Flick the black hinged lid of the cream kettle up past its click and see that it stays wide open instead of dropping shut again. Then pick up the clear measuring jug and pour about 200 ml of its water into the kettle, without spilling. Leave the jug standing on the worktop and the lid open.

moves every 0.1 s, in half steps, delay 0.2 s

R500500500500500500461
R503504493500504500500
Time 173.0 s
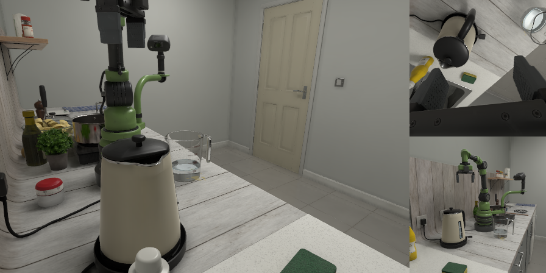C516 R460494381500600500516500599094

R507510483500512500500
R515522467500522500500
R521534452500532500500
R523546444500540500500
R525554441500544500500
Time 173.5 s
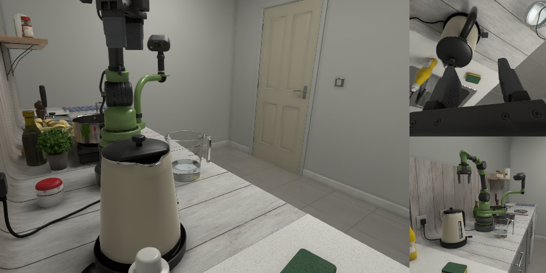C516 R462496378500600500524500597055

R525558441500546500500
R525562443500546500500
R524564446500544500500
R522566448498544500500
R520566450498544500500
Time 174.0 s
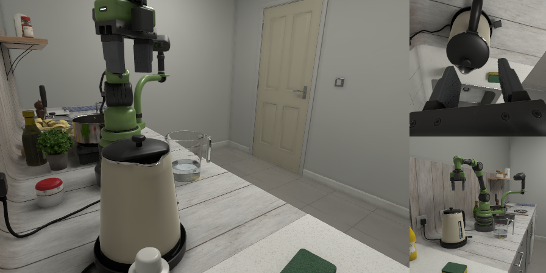C516 R467508365500600501554499584055

R519566452498544500500
R516558459500538500500
R511546468500530500500
R509530480500520498500
hold
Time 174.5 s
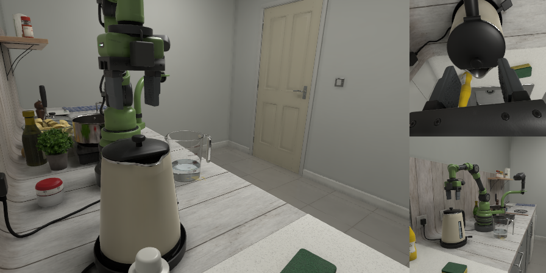C516 R471522355500600501577500563055

hold
hold
R500502500498500500487
R498516498
R498534498
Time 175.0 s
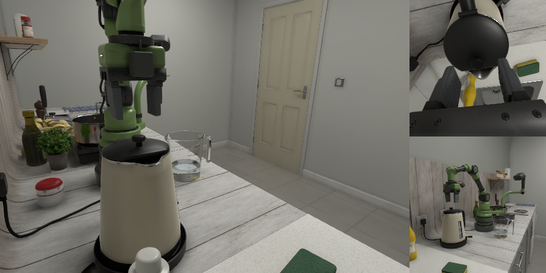C516 R472524353500600500581499558053

R498548500
R500550500
R500544500
R500532500
R500518500
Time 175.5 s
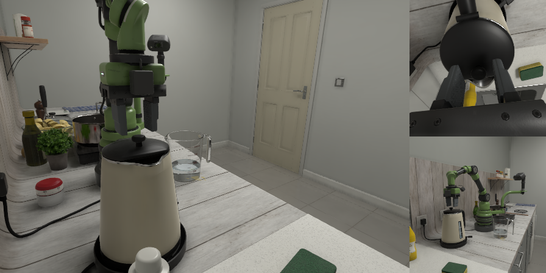C516 R472532353500600500581500558042

R500508500
hold
R500500500500500500479
hold
hold
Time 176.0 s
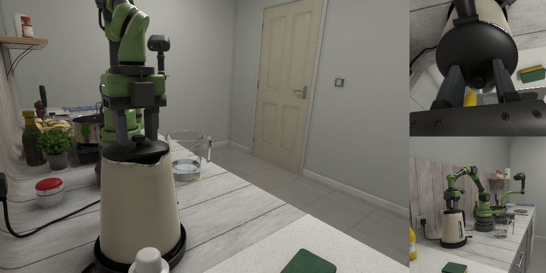C516 R472536353500600500581500558042

hold
hold
hold
R497486507
R492470511
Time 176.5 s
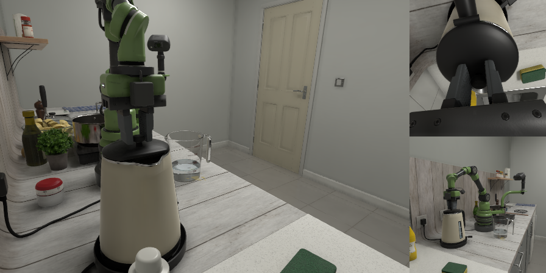C516 R472536353500600500581500558023

R482452525
R474442539
R462444553
R457452560
R456470564
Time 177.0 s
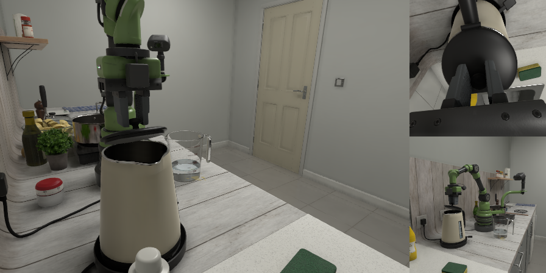C516 R469527357501600499581500558024

R457484560
R465496548
R475502534
R487504520502500502500
hold
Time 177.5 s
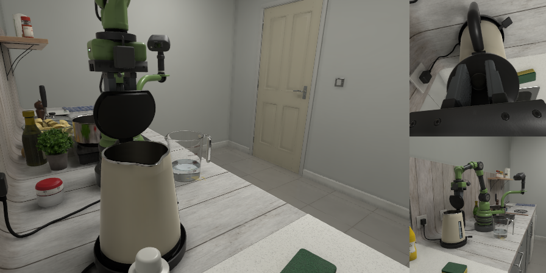C516 R460522369501600499581500558023

hold
hold
R500500500500500500500
hold
hold
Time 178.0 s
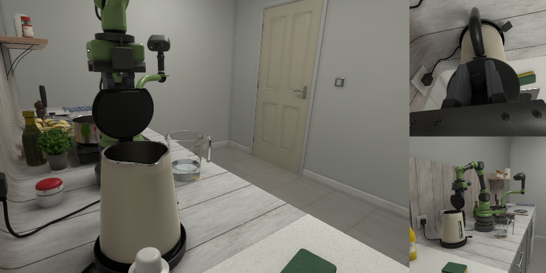C516 R459522371500600499582500558023

hold
R500500500
hold
hold
hold
R500500500500500500532
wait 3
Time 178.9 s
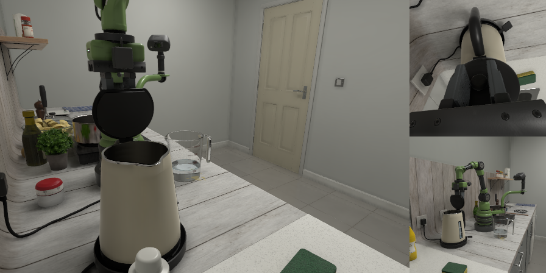C516 R459522371500600499582500558027

hold
hold
R499482508500504500500
R503462518500510500500
R514448536498522498500
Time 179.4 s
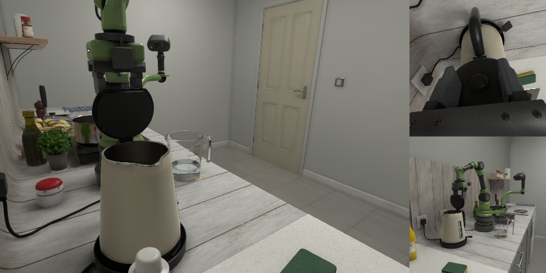C516 R459522371500600499582500558055

R527448552495534497500
R539464567493542497500
R546480572493544497500
R552496573493546497500
R554508572491546495500
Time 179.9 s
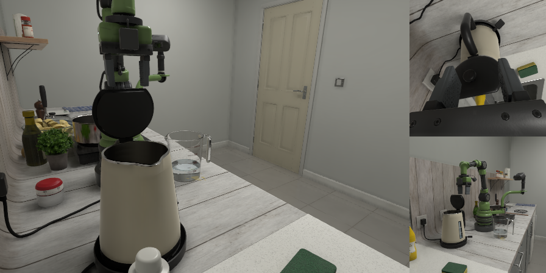C516 R463513379501600497590500543055

R554516572491546497500
R555522574491546497500
R555526574492546499500
R555532576492546499500
R555536578492546499500
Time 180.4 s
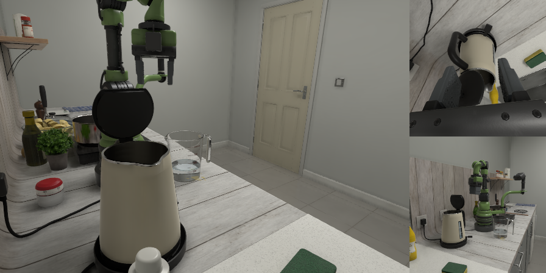C516 R474514394500599490599501510055

R555540578492546499500
R554544580492546499500
R554548580492546501500
R552552583492546501500
R552554585492546503500
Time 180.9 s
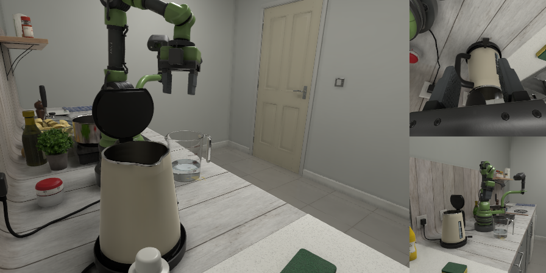C516 R486522411496599484597500476055

R551558587492546503500
R549564589492546503500
R546568594492546503500
R544574596495546505500
R542576597495544505500
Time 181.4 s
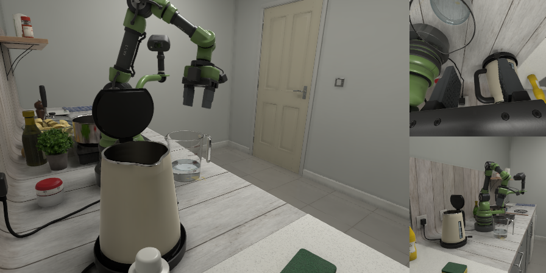C516 R496532427488597480585500448055

R537578593497542505500
R529568578497534505500
R518554560499526504500
R510532535498516502500
R505516517
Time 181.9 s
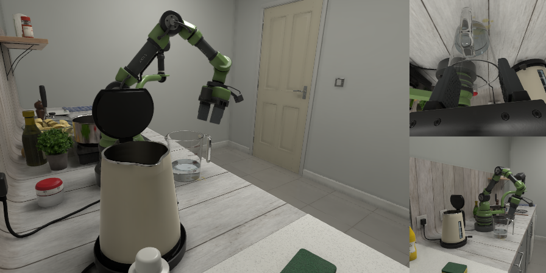C516 R505547447477596481564500423055

hold
hold
hold
R495518497502500500493
R491538491
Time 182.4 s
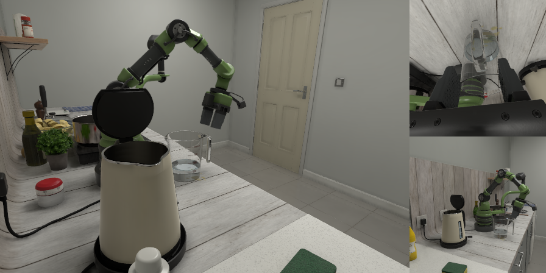C516 R507552453474595482556500417055

R482568487500500500493
R477584483
R477582485
R482566487
R487546492
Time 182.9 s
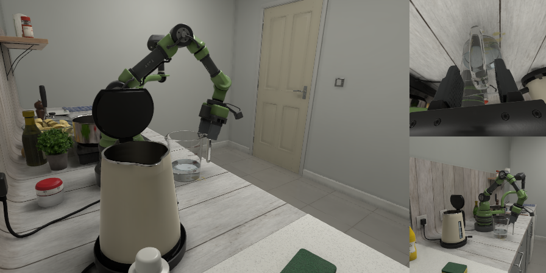C516 R504564451474595482556500417047

R491532493
hold
hold
R500502500
R500500500500500500493
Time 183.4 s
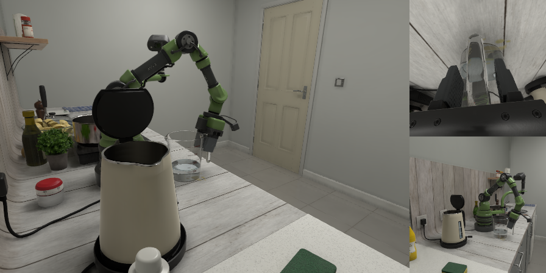C516 R501572449474595482556500417047

hold
hold
R500500500500500500493
hold
R500500500500500500493
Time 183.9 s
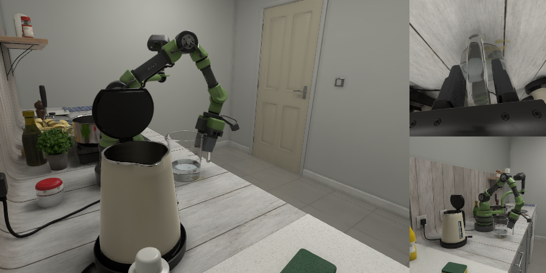C516 R501573449474595482556500417032

hold
R500500500500500500493
hold
R500500500500500500493
hold
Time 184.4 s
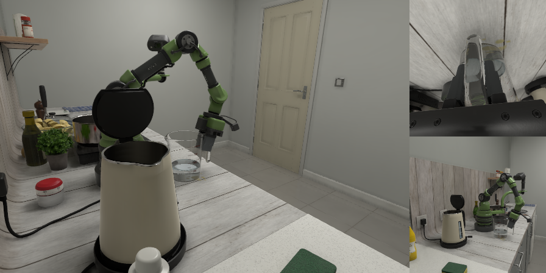C516 R501573449474595482556500417022

hold
R500500500500500500504
hold
hold
hold
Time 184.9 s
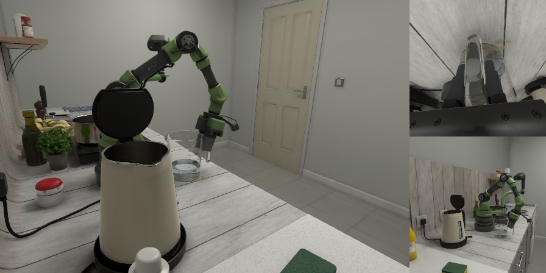C516 R501573449474595483557500418022

hold
R502498498
R503494495500502498500
R506484489502504498500
R511474480501506496500
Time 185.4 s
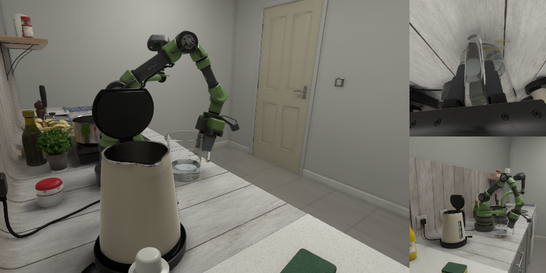C516 R501573449474595483556500417022

R517460465503508495500
R525448451505510493500
R532438434506514489500
R536432419508516485500
R540430406509518482500
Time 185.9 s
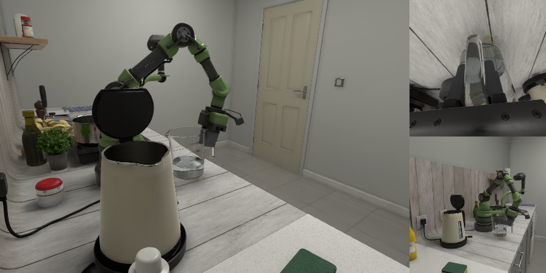C516 R504567444478597487553500415022

R542428396509518480500
R541428390509518478500
R540430386508518476500
R536430385510518474500
R532432381508518474500
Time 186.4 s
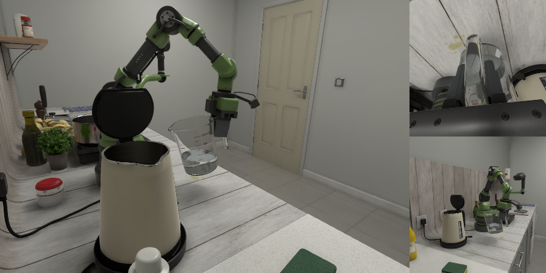C516 R513551421492600497540500408022

R525432380508518474500
R521432379508518474500
R515430380508518472500
R509430379506518473500
R501430378503518471500
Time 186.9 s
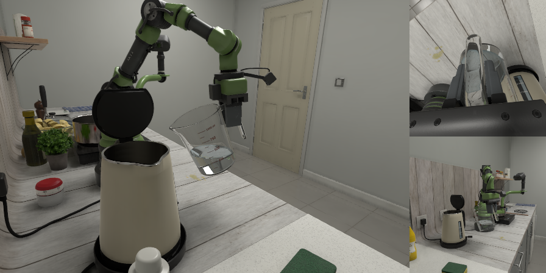C516 R519538399510599504529501404022

R493430380503518471500
R486432387504518473500
R481434394502518475500
R477442407502516477500
R477450421501514480500
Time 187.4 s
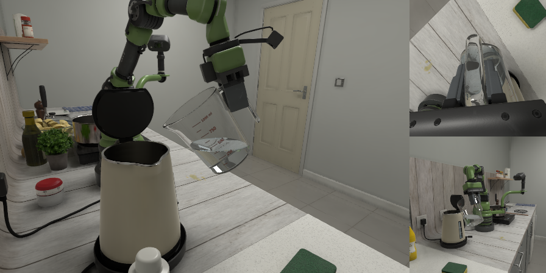C516 R518522371534594505514501401022

R478462441502512486500
R483472456500510490500
R488482474
R494488485499502496500
hold
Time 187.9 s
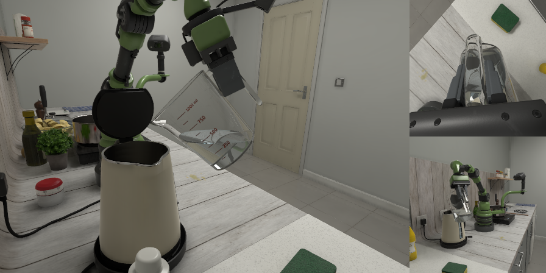C516 R514513356546589503505500400022

hold
hold
R498498500
R498498500500502498500
R496496499499502496500
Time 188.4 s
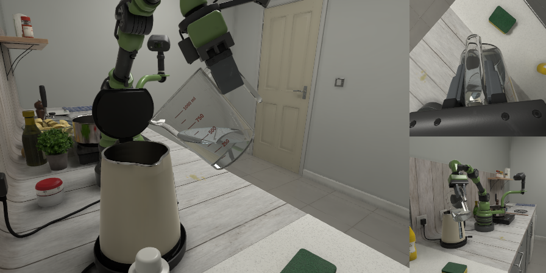C516 R513512355547588502505500400022

R494494499501500494500
R492494499501500492500
R492492501500500488500
R490490502500500486500
R488490500502500486500
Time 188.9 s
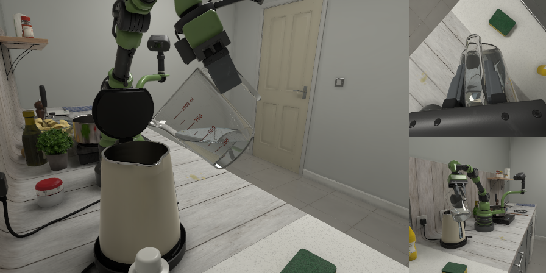C516 R512511354551586502504500400022

R488490500502500486500
R488490500501500484500
R488488500499500484500
R488488498500500486500
R488490500500500488500
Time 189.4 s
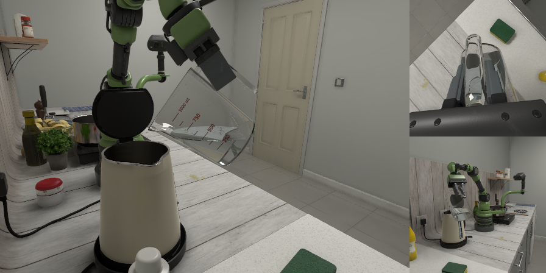C516 R510510354560580503504500400022

R488492500502500488500
R488492500502500488500
R490492500500500490500
R490492500500500490500
R490492500500500490500
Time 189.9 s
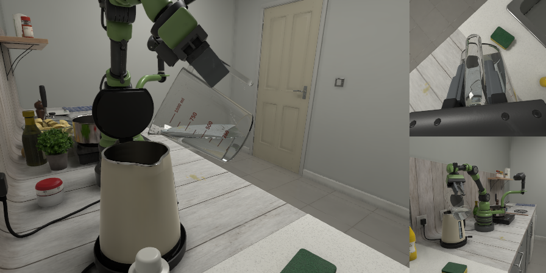C516 R508508354569572503504500400022

R490492500500500490500
R490492500500500490500
R490492500500500490500
R490492500500500490500
R490490502500500490500
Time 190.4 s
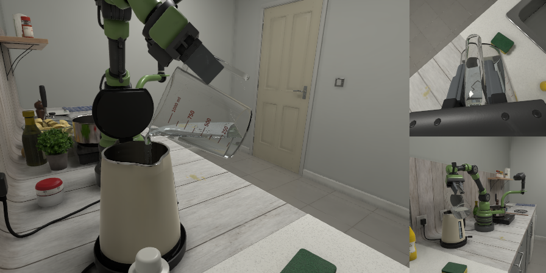C516 R506506354574567503504500400022

R490490500500500490500
R488490500500500490500
R490490500500500490500
R490488500500500490500
R490488500502500489500
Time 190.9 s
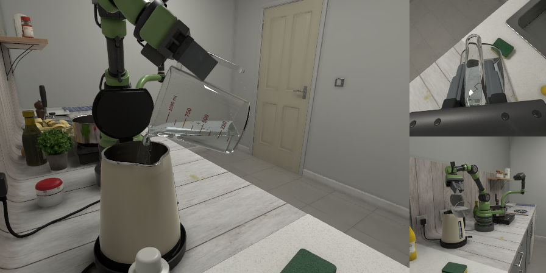C516 R503505354579561503504500400022

R488490500500500490500
R488490500500500488500
R488490500500500490500
R490490500500500490500
R492492499501500492500
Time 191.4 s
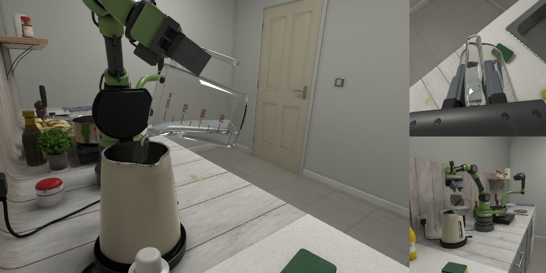C516 R501503354584554503504500400022

R494494499501500494500
hold
R496498501500500498500
R498498500500500498500
hold
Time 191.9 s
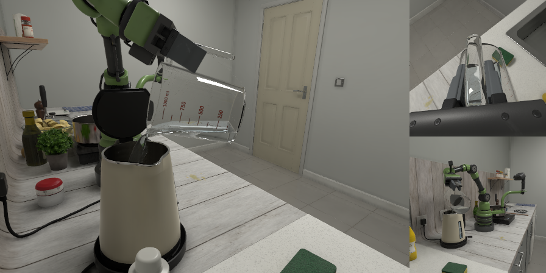C516 R500501354586550504504500400022

hold
hold
R500500500
R502500500
R504502499501500504500
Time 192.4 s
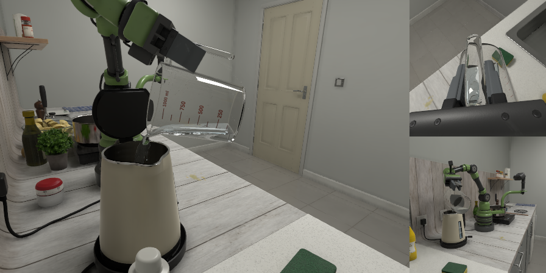C516 R499501354587550504504500400022

R508504501499500506500
R510508500500500510500
R514512502498500512500
R516514501501500516500
R520516501499500520500
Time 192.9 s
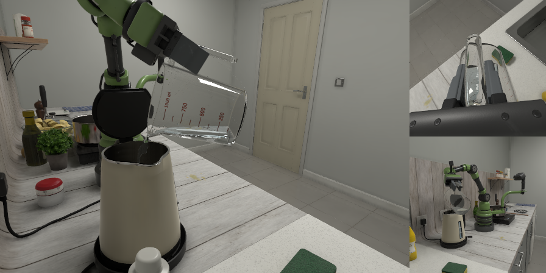C516 R501502354585553503504500400022

R520516501500500522500
R522516500498500523500
R522514500498500523500
R522514500500500522500
R520514501500500522500
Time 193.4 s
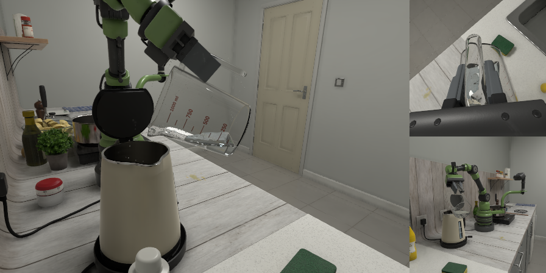C516 R505506354575566503504500400022

R520514501500500524500
R520514501498500525500
R521514503498500527500
R521516507498500527500
R520518513498500527500
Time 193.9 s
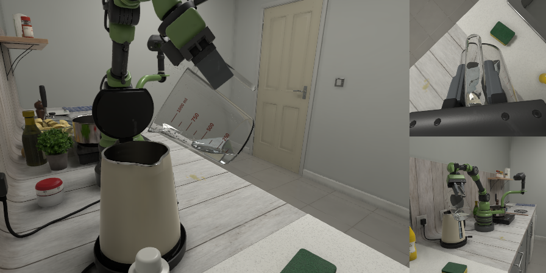C516 R510509354562579503504500400022

R522524523498498525500
R524532535498496525500
R527540552498494525500
R527548569498494527500
R526556583498494527500
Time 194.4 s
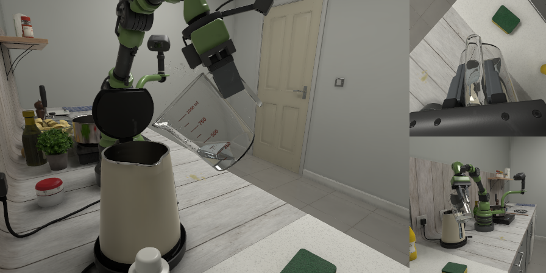C516 R515515359545589502506500400022

R524562595499492529500
R517566605499492529500
R510568612497492531500
R500568615497492531500
R493568617497492531500
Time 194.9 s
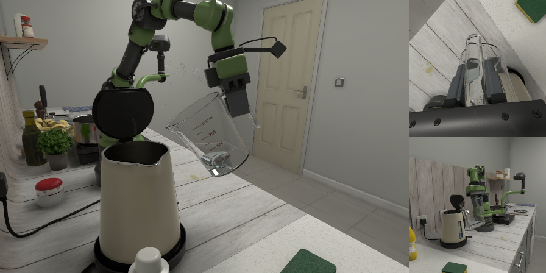C516 R520528378526597503511500401022

R487568618497492531500
R480568617497492531500
R474568618495492529500
R468566617495492529500
R464568615495492529500
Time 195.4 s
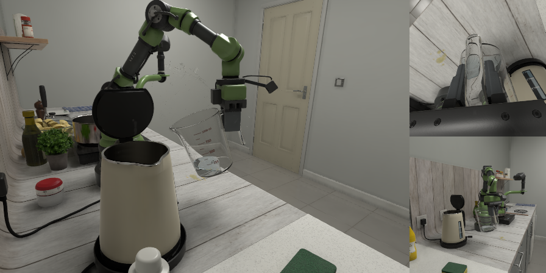C516 R519542401505600501516500401022

R461568612497494529500
R460568606496494527500
R459566600496494525500
R462564589496494523500
R466560576497494521500
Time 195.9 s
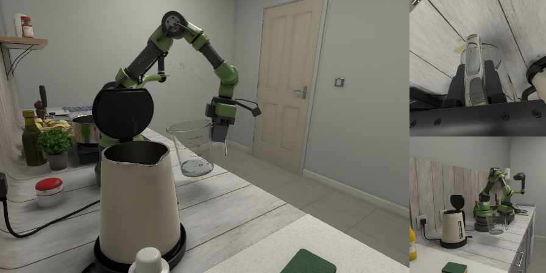C516 R512556425485599496521499402022

R473552559497496517500
R481544546498496512500
R487534531
R493524519
R495514509500500502500
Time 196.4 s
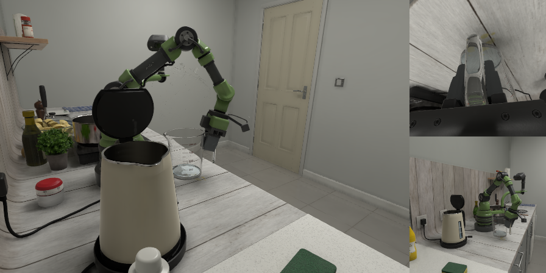C516 R505569441472596492526500403022

hold
R500502502
hold
hold
R500500500500500500500
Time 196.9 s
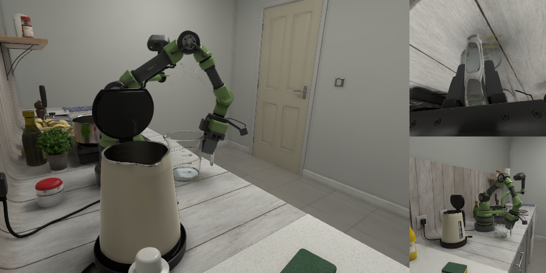C516 R504572444470595492526500404022

hold
hold
R500502500500500500533
hold
hold
